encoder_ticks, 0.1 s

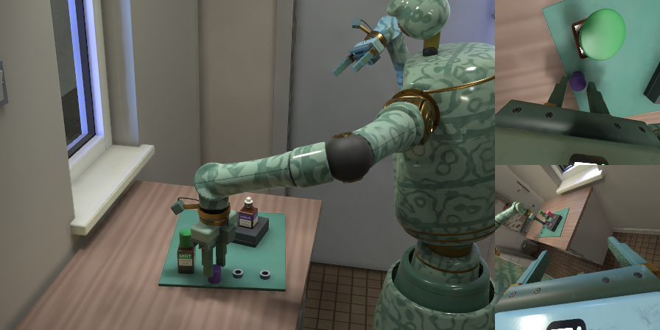R joints 37 44 20 137 -116 115 -20, 411 -225 285, 37 78 -51, 71 -59 -39, 110. L joints 4 97 -11 89 -105 81 -30, 412 590 47, 0 -1 -100, -8 -100 1, 38. Torso joints 211. Base. Camera -186 1610 849, 41 -81 -43, -89 -46 1
2466,2544,2275,3605,728,3355,1820,110,2089,3153,1925,3063,854,2972,1703,38,211,0,0,2048

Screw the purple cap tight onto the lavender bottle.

2466,2544,2275,3605,728,3355,1820,110,2048,3127,1971,3055,826,2977,1702,38,211,0,0,2048
